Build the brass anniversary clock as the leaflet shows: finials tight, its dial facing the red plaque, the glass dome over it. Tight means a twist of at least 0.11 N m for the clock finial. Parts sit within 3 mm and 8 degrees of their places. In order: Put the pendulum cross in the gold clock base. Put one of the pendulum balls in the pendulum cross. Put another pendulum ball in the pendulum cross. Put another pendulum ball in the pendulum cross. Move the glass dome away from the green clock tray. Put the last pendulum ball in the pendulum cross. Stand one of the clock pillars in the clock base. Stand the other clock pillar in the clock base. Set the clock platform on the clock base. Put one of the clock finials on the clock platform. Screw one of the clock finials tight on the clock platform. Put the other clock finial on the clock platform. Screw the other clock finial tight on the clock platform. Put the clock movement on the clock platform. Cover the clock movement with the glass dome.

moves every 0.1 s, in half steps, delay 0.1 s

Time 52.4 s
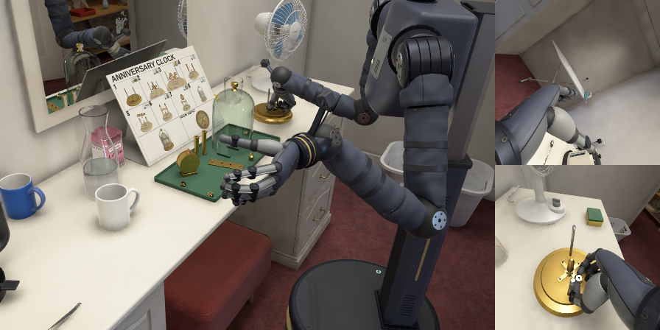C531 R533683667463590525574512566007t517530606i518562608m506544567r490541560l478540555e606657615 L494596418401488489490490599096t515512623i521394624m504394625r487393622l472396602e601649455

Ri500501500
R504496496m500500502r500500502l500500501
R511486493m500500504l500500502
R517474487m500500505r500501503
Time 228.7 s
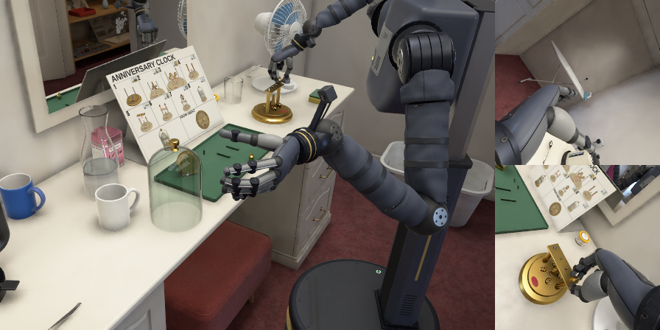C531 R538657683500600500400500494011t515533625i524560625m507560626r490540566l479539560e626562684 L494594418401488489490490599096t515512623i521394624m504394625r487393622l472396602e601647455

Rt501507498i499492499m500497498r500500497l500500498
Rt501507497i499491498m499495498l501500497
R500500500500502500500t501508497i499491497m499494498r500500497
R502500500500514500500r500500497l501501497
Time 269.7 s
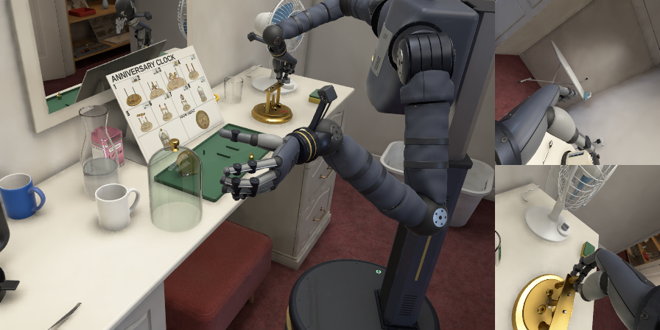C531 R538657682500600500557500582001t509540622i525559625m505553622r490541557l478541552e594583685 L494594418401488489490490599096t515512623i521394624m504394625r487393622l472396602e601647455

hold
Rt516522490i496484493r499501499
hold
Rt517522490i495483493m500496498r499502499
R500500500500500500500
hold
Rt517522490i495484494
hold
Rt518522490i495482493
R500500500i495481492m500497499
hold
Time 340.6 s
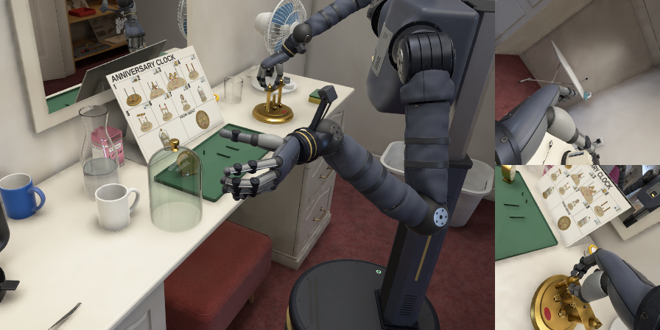C531 R528657664500600500400500493012t515533624i524560626m507561625r490540566l478539560e618568686 L494594418401488489490490599096t515512623i521394624m504394625r487393622l472396602e601647455

Rt500504500m500496500
Rt500499500m500495500
Rt500504498i499495499m500499499r500500499
Rt501508497i499493499m499497498r500500497l501500498
Rm499498498
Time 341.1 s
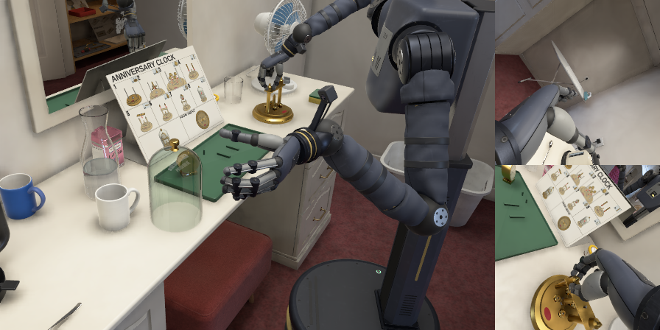C531 R528657664500600500400500493011t515534624i524559625m507559625r490540566l478539560e618568686 L494594418401488489490490599096t515512623i521394624m504394625r487393622l472396602e601647455

R502500498500518500500t501509498m500497499r500500497l501500497
R502500498500540498500m500497499r500500497
R500500500500554500500i499494498l501500497
R500500500500564500500t502509497m500495498r500500497
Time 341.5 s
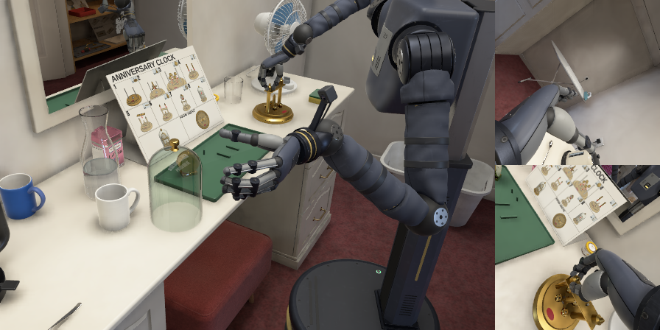C531 R528657664501600500401501512009t515535624i524559626m506559625r490540562l479539556e617569686 L494594418401488489490490599096t515512623i521394624m504394625r487393622l472396602e601647455

R500500500500580500500t502510497i498493498l500501498
R498500498500594500500t502512496m500494497r500501497l500500498
R498498500502598500500l500500498
R498500500502598500500r500501497l500501498
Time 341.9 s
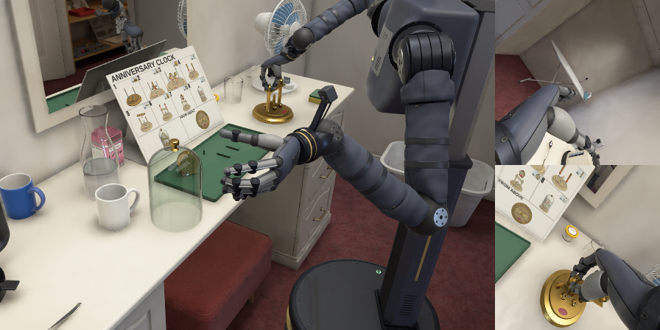C531 R528657664500600500432500574008t515535624i524558626m506559625r490540559l479540553e608579687 L494594418401488489490490599096t515512623i521394624m504394625r487393622l472396602e601647455

R498500500500598498500
R498498500500600498500
R498498500500600498500m500496498r500501499l500501499
R498500500500598498500e430544476
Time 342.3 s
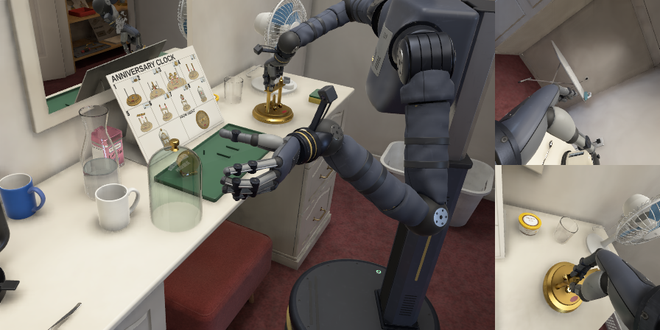C531 R527657664499600500500500600008t515535624i524558626m506558625r490541557l478541552e592592683 L494594418401488489490490599096t515512623i521394624m504394625r487393622l472396602e601647455

R500500500498598498500
R500498500500584498500t501507498i499496499m500497499e449510484
R500498502500546498500t500501500i500499500m500499500
R500498500500514500500t500499500i500501500m500501500
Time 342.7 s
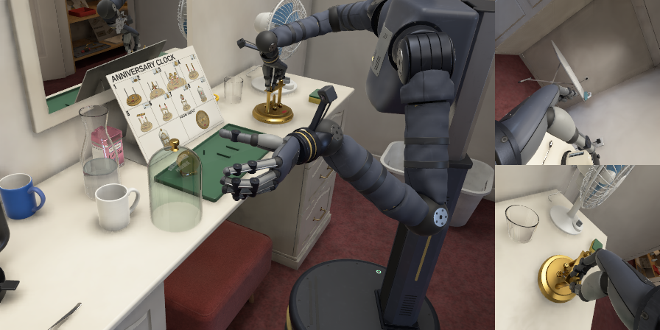C531 R527657664500600500553500585009t514534624i524558626m507559625r490541556l478542551e582595680 L494594418401488489490490599096t515512623i521394624m504394625r487393622l472396602e601647455

Rt501498500i500503500m500502500
Rt501497500i500504500m500504500
R500500500t500494500i500508500m500506500r500499502l500499501
Rt500495500i500506500r500498503l501498503
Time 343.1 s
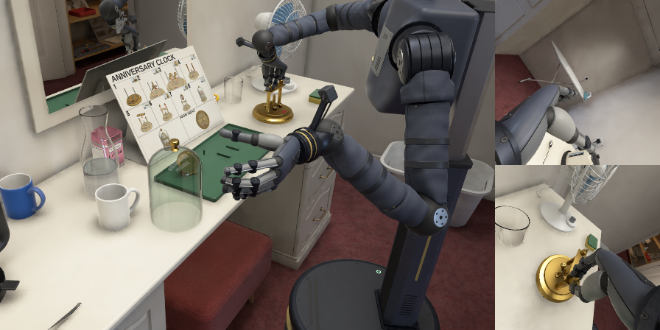C531 R527657664500600500554500584015t515531624i524562626m507562625r490541556l478542551e582595680 L494594418401488489490490599096t515512623i521394624m504394625r487393622l472396602e601647455

Rr500499506l501497504
Rl501499505
Ri500500499r500499503
R500500500500486500500r500500502l500500503
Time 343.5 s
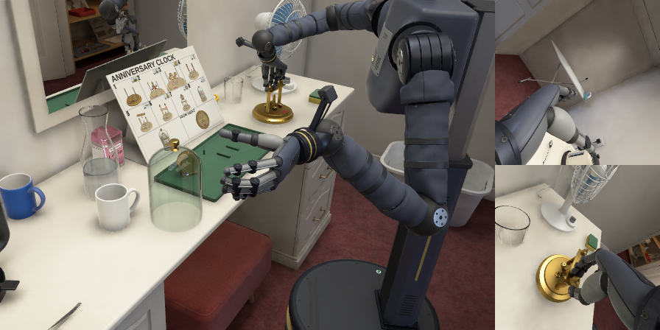C531 R527657664500600500554500584024t515527624i524567626m507566625r490540563l479539557e582595680 L494594418401488489490490599096t515512623i521394624m504394625r487393622l472396602e601647455

R500500500500448500500r500500502
R502500500500416500500r500500502l500500502
R504498500500404500500r500500502
R504498500500402500500
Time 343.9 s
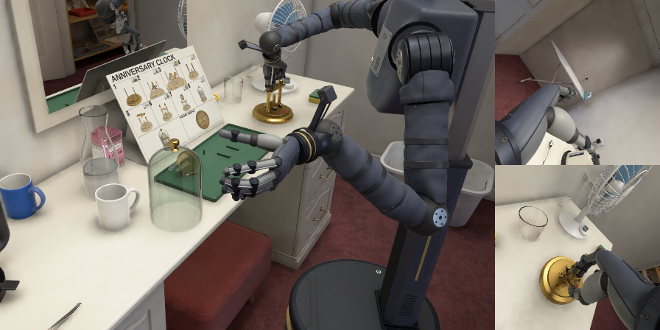C531 R527657664500600500513500599024t515527624i524567625m507566625r490539565l478539559e590591683 L494594418401488489490490599096t515512623i521394624m504394625r487393622l472396602e601647455

R502500500500402500500r500501501
R500500500500402500500
R502500500498402500500
R502498500498402500500
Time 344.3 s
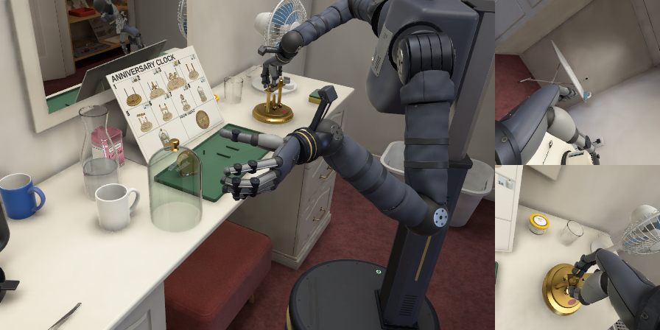C531 R527657664501600500443500582024t515527624i524567625m507566625r490540566l478539559e606580687 L494594418401488489490490599096t515512623i521394624m504394625r487393622l472396602e601647455

R502498500498402502500
R500498502498408502500
R500500504498424502500
R500500502498436502500
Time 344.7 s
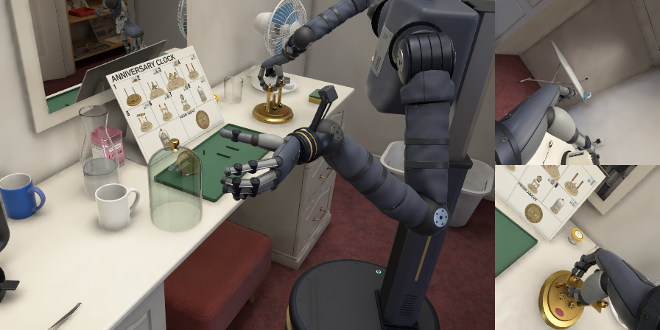C531 R528657664501600501403501526024t515527624i524567625m507566625r490540566l478539559e617570686 L494594418401488489490490599096t515512623i521394624m504394625r487393622l472396602e601647455

R500500502498444502500
R498498504500466502500e496484498
R498498502500488502500
hold
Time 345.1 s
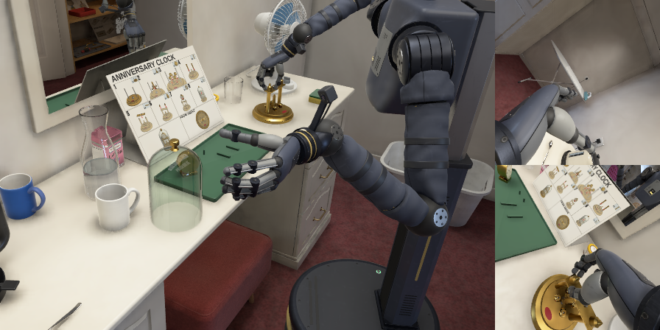C531 R528658664500600500400500493024t515527624i524567625m507566625r490540566l478539559e617567686 L494594418401488489490490599096t515512623i521394624m504394625r487393622l472396602e601647454

Rt500504500i500498500m500497500
R500500500500500500500t500505500i500496500m500495500
Rt500505500
Rt500505500i500496500m500495500
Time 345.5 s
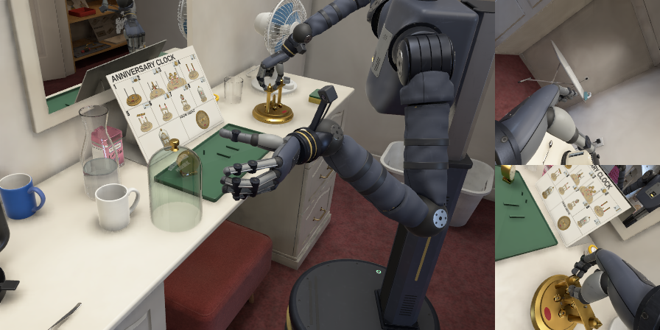C531 R528657664500600500400500493018t515531624i524564625m507563625r490540566l478539559e617567686 L494594418401488489490490599096t515512623i521394624m504394625r487393622l472396602e601647454

Rt500505500i500496500m500495500
Rt500505500i500496500m500495500
R502500500500502500500t500499500i500496501m499500500
R502500500500522498500t500502499i499500500m500499499
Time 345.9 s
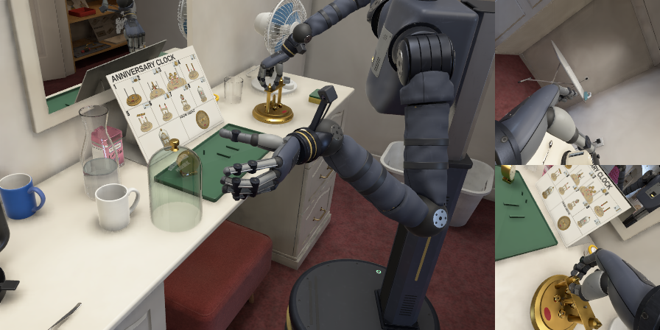C531 R528657664500600500400500494011t515533625i524560626m506559626r490540566l478539559e617567686 L494594418401488489490490599096t515512623i521394624m504394625r487393622l472396602e601647454

R502502500500544498500t501507498i499499499m500496498
R500500498500554500500t501512497i499496498m500493498r500500497l500500498
R500500498500566502500t502513496i499494498m499492497l501500497
R498500498500584500500t502513496i499493498r500500497
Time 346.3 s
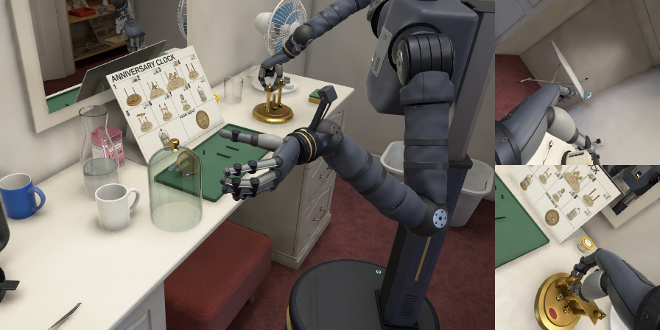C531 R528657664501600500403501525009t514536624i524560625m506559626r490540564l478539558e616570686 L494594418401488489490490599096t515512623i521394624m504394625r487393622l472396602e601647454

R496498500500596500500r500500497l501501497
R496498500502598500500r500500497e438562501
R498498500502598500500r500500497l500500498
R498498500500600500500t504513496r500500497l500500498
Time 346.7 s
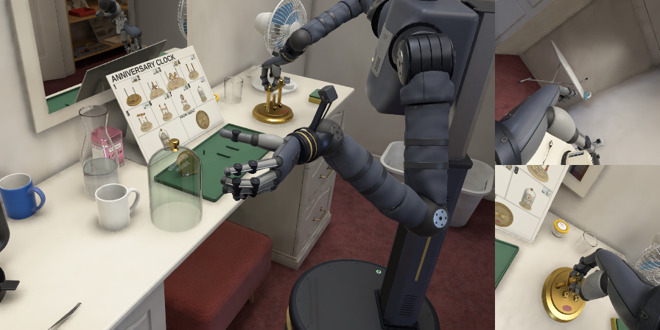C531 R528657664500600500442500582007t513536624i524559625m506558625r490540561l479540555e604583686 L494594418401488489490490599096t515512623i521394624m504394625r487393622l472396602e601647455

R498498502500600498500e421556483
R498498502500598498500r500501497l500501498
R498498502500598498500
R498498502500600498500e434532474
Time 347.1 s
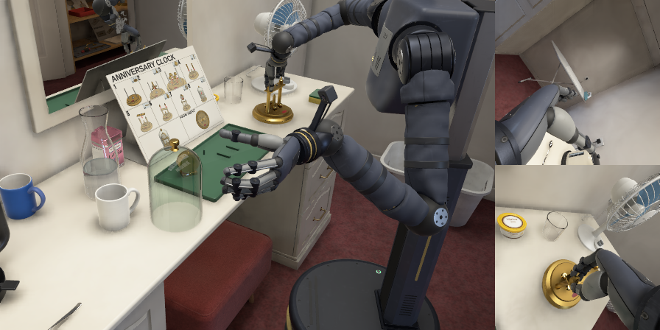C531 R527657664499600500512501599007t511536624i524558625m506558625r491541558l479541553e588594682 L494594418401488489490490599096t515512623i521394624m504394625r487393622l472396602e601647455

R498498500500578498500t504507498i499498499m500497499e449508484
R498498502500538498500t501500500i500499500m500502501r500499501l500500501
Rt502498500i500501500m500503501
R498498502498502500500t502497500i500503500m500505500
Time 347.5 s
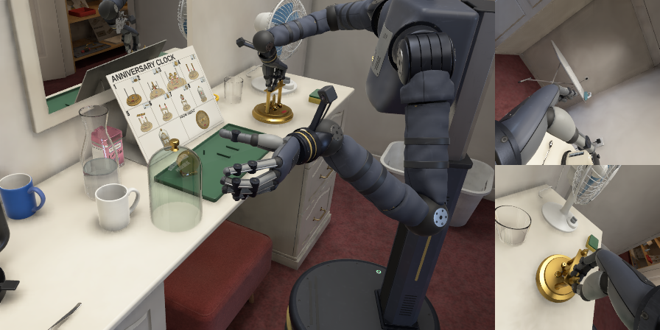C531 R527657664500600501553500585008t509535624i524559625m506557625r491540557l478541552e582595680 L494594418401488489490490599096t515512623i521394624m504394625r487393622l472396602e601647455

Rt502497500i500504500m500505500
R500500500t503493500i500507500m500507500r500500502l500500501
Rt504493500i500504500l501498503
Rt503496500i500503500r499501505
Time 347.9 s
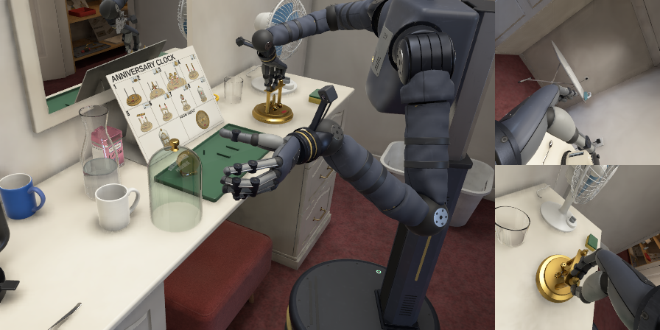C531 R527657664500600500554500584022t513528624i524565625m506565625r491540559l478540554e582595680 L494594418401488489490490599096t515512623i521394624m504394625r487393622l472396602e601647455

Rt502499500m501502500r500500504l500500502
Rt501501500r500499503l500500502
Rr500500502
Rr500500502l500500502
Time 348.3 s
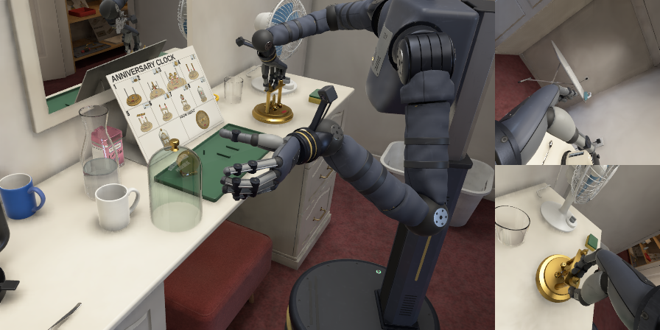C531 R527657664500600500554500584024t515527624i524566625m507567625r490540564l479539557e582595680 L494594418401488489490490599096t515512623i521394624m504394625r487393622l472396602e601647455

Rl500500502
Rr500500502
hold
Rl500500501
R498502500
R498502500500482500500
R500502498500450500500
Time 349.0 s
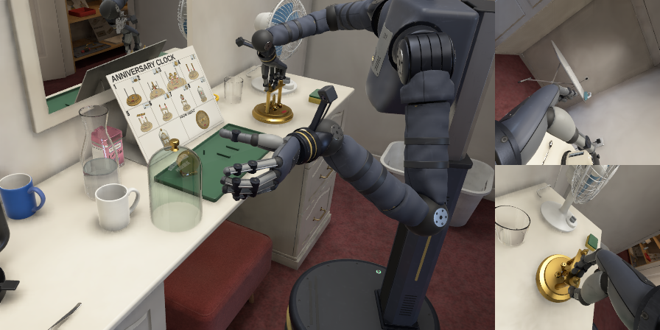C531 R527658664500600500545500589024t515527624i524566625m507567625r490540566l478539560e582595680 L494594418401488489490490599096t515512623i521394624m504394625r487393622l472396602e601647455

R502500500500426500500
R502498500500418500500
R502500500500418500500
R502500500500420500500
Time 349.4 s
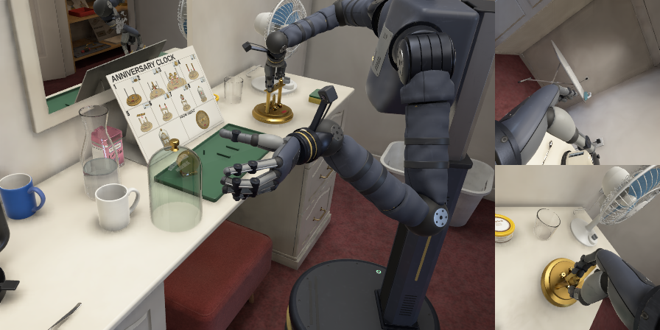C531 R527658664501600500493500600024t515527624i524566625m507566625r490540566l478539560e592589684 L494594418401488489490490599096t515512623i521394624m504394625r487393622l472396602e601647455

R502500500500420502500
R500500500500420502500
R502498500500438500500
R502498500500470500500
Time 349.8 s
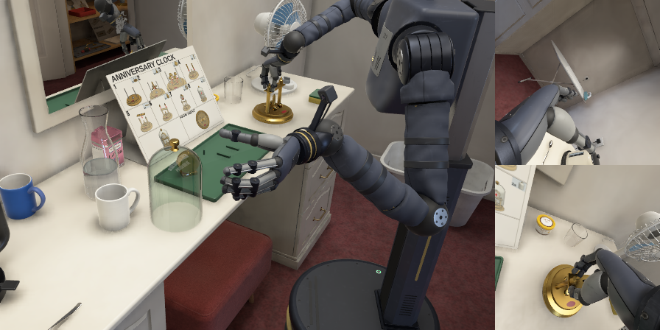C531 R527657664501600501442500581024t515527624i524566625m507566625r490540566l478539560e604581687 L494594418401488489490490599096t515512623i521394624m504394625r487393622l472396602e601647455

R500500500498492502500
hold
hold
hold
R500498502
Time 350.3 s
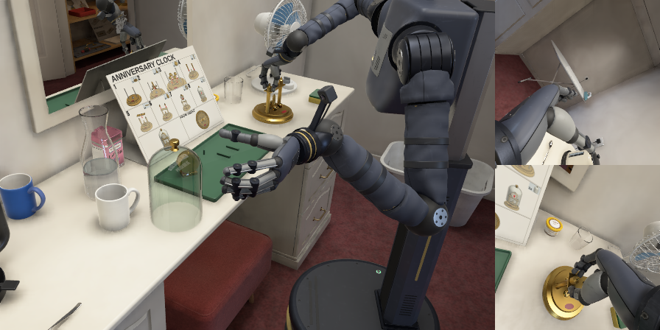C531 R527658664500600500439500579024t515527624i524566625m507566625r490540566l478539560e606580687 L494594418401488489490490599096t515512623i521394624m504394625r487393622l472396602e601647455

R498498502t500504500i500497500m500496500
Rt500505500i500496500m500495500
Ri500496500
Rt500504500i500496500m500495500
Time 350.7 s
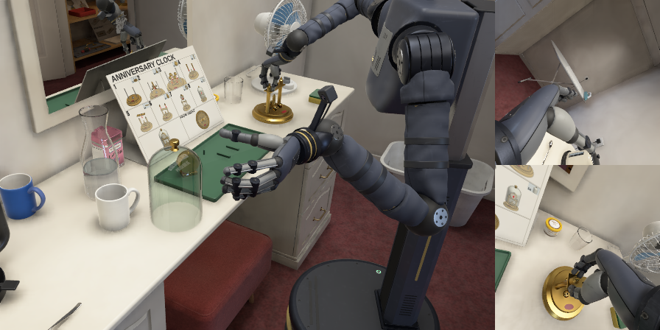C531 R527657664500600500439500579017t515531624i524563625m507563625r490540566l478539560e606580687 L494594418401488489490490599096t515512623i521394624m504394625r487393622l472396602e601647455

Rt500504500i500496500m500495500
Rt500504500i500496500m500495500
Rt500499500i500495500m500499500
Rt500502500i499500500m500499500
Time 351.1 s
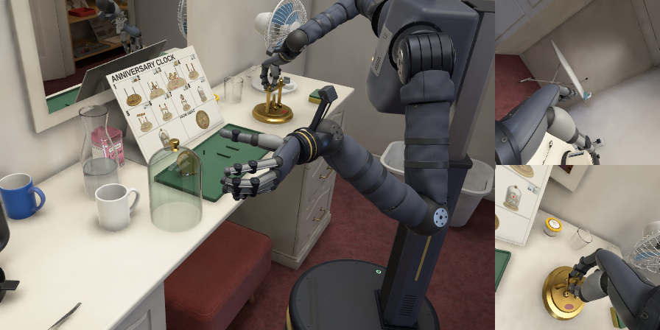C531 R527657664500600500439500579012t515532625i524559626m507559626r490540566l478539560e606580687 L494594418401488489490490599096t515512623i521394624m504394625r487393622l472396602e601647455

Rt501511496i499496498m499495497r500500499l501500499
Rt502521493i498493497m499490496r500500497l501500497
Rt502519493m499491496
Rr500500497
Ri499492497r500500497l501500498
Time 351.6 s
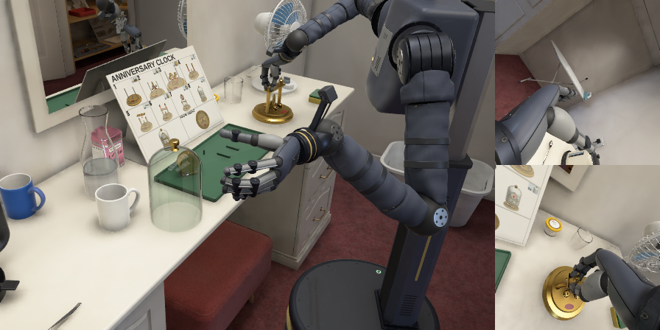C531 R527657664500600500439500579008t514535624i524558625m506558625r491540562l479539556e606580687 L494594418401488489490490599096t515512623i521394624m504394625r487393622l472396602e601647455

Rl501500498
Rr500500497l500500498
R498500500500504500500i498493498r500500497l500500498
R498500500500520500500
R498498500500536500500t503517494r499501497l500501498
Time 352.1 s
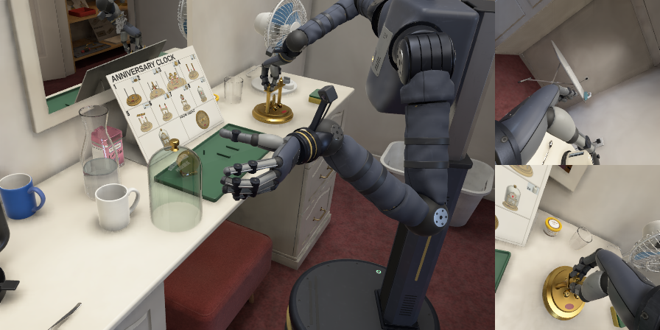C531 R527657664500600500444500583008t514535624i524558625m506558625r491540559l479539554e604581686 L494594418401488489490490599096t515512623i521394624m504394625r487393622l472396602e601647455

R498500500500544500500l500501498
R498500500500546498500t505520493i498492497m500490495e458520494
R500500500500548498500t506522491i498491496m500488494r500501499l500501499
R498500500500548500500t507524490i498490496m500487494r500502499
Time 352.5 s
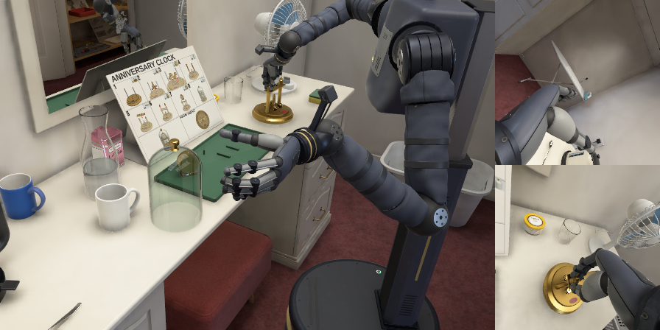C531 R527657664500600500475500597008t512535624i524557625m506558625r490541557l479541552e596586685 L494594418401488489490490599096t515512623i521394624m504394625r487393622l472396602e601647455

R498500500500548500500l500501499
R500498500500544500500t507522492i498493497m499487494
R500500500500496500500t509524491i498492497m498486493r500501499
hold
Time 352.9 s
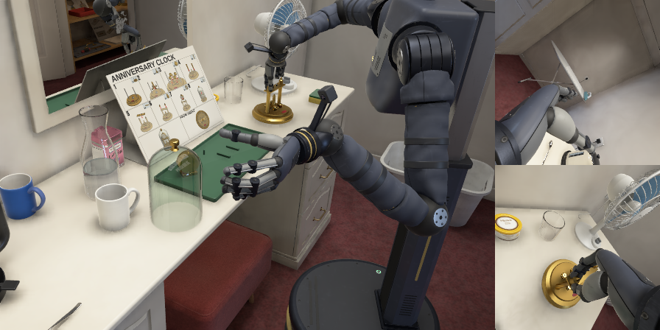C531 R527658664500600500495500600007t510535624i523556624m507559626r490542556l478542551e592589684 L494594418401488489490490599096t515512623i521394624m504394625r487393622l472396602e601647455

Rt510524490
hold
hold
R500500500500516500500
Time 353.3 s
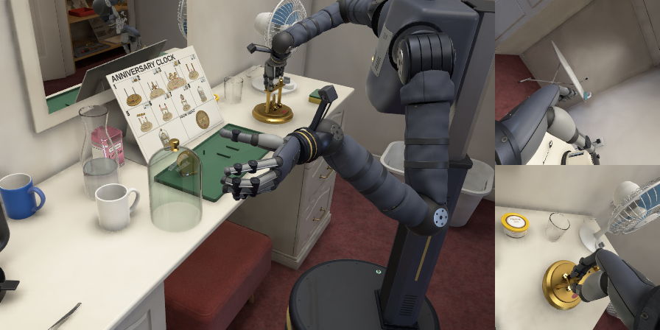C531 R527657664500600500492500600007t512536624i524556625m506559626r490543556l478542551e592589684 L494594418401488489490490599096t515512623i521394624m504394625r487393622l472396602e601647455

R500500500500530500500t510525490i498491496m499485492
R498498500500534500500
R498498502500536500500t511525490i497490496
R498498500500536500500m498485492
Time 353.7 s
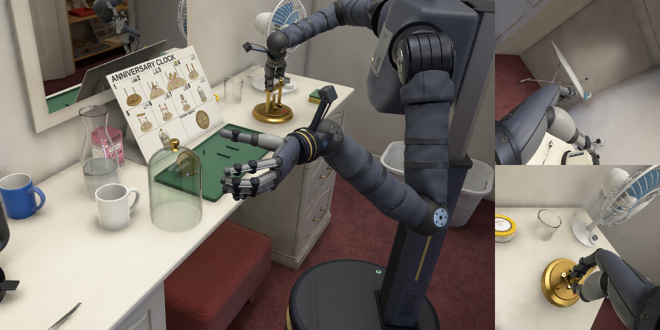C531 R527658664500600500514500599006t511536624i524556624m507559625r490543556l478542551e588592683 L494594418401488489490490599096t515512623i521394624m504394625r487393622l472396602e601647455

R498498500500536500500
R500498500500536500500
R502498500500536500500
R502498500498536500500
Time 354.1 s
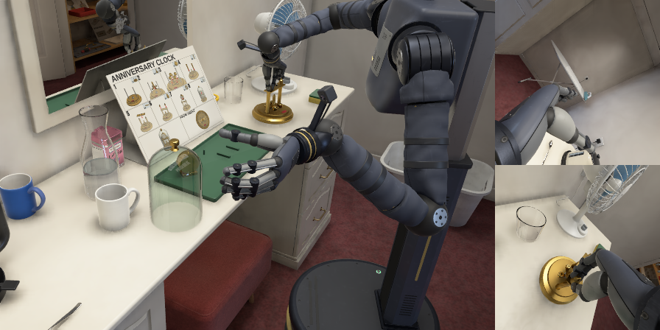C531 R527658664500600500540500592006t512536624i523556624m505558625r490543556l478542551e583595681 L494594418401488489490490599096t515512623i521394624m504394625r487393622l472396602e601647455

R500498500498534500500t512525489e484502495
R502498500500522500500
hold
hold
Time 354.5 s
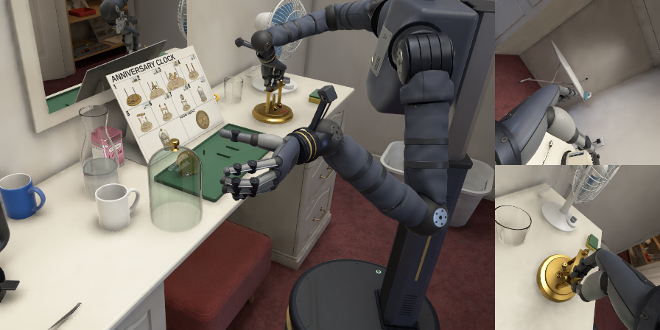C531 R527658664500600500554500584006t512536624i523556624m505558625r490543556l478542551e581595680 L494594418401488489490490599096t515512623i521394624m504394625r487393622l472396602e601647455

hold
Rt507513496i499495498m501493497
Rt500501500i500499500m500499500
Rt500499500i500502500m500501500
Rt500498500i500503500m499502500
Rt501497500i500504500m499504500
Rt502493500i500507500m500507500r500499502l500499501
